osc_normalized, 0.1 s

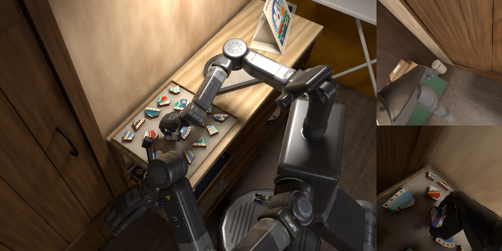R 532 -49 48, 0 0 -100, 97 -22 0, 35, tips 15 10 124, 15 75 125, 6 44 71, -10 40 63, -21 39 57. L 448 398 363, 0 -1 -100, -76 -65 1, 96, tips 15 12 123, 21 -106 124, 4 -106 125, -13 -107 122, -28 -104 102. Base. Camera 189 665 1240, 20 -54 -82, -95 -33 -1

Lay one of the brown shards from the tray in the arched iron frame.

[-0.010, -0.062, 0.057, 0.000, 0.000, 0.032, 0.59, 0.000, 0.000, 0.000, 0.000, 0.000, 0.000, 0.000, 0.000, 0.000, 0.000, 0.000, 0.000, 0.000, 0.006, -0.011, 0.000, 0.000, 0.000, 0.000, 0.000, 0.000, -1.00, 0.000, 0.000, 0.000, 0.000, 0.000, 0.000, 0.000, 0.000, 0.000, 0.000, 0.000, 0.000, 0.000, 0.000, 0.000, 0.000, 0.000, 0.000]
